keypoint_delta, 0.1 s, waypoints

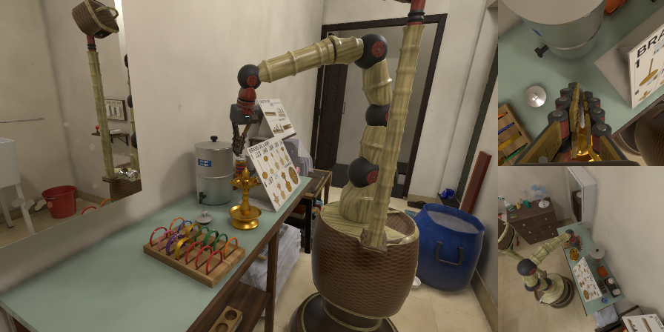R -38 221 953, -14 95 27, 89 0 45, 4. Base. Camera 501, 1 29 96, 100 -2 0

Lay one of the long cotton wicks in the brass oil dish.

R501549483507501502500501497 B500499500
